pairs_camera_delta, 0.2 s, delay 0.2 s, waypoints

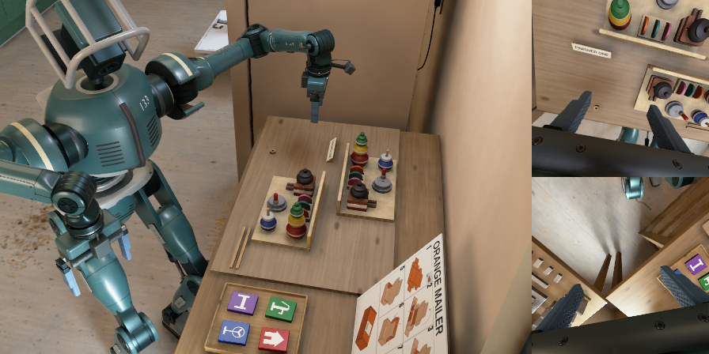R -326 185 1067, 2 76 65, 68 -49 55, 110. L 146 -193 1547, 2 76 65, -21 63 -74, 80. Base. Camera 1088, -2 -76 -65

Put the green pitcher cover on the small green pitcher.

done
